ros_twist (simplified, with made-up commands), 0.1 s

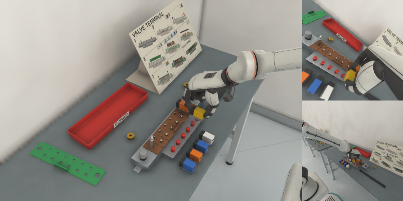R 547 -101 925, 2 0 -100, 100 -7 2, 27, tips 21 33 176, 22 100 178, 9 62 91, -14 59 81, -31 59 74. Base. Camera 310 626 1695, 37 -62 -69, -86 -51 -1

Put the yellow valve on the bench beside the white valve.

twist: {linear: {x: -0.178, y: -0.021, z: -0.046}, angular: {x: 0.00, y: 0.00, z: 0.00}}
gripper: {position: 0.012}
thumb: {thumb_x: 0.000, thumb_y: 0.000, thumb_z: 0.000}
index: {index_x: 0.000, index_y: 0.000, index_z: 0.000}
middle: {middle_x: 0.000, middle_y: 0.011, middle_z: 0.000}
ring: {ring_x: 0.000, ring_y: 0.000, ring_z: 0.000}
little: {little_x: 0.000, little_y: 0.000, little_z: 0.000}
cmd_vel: {linear: {x: 0.000, y: 0.000}, angular: {z: 0.00}}
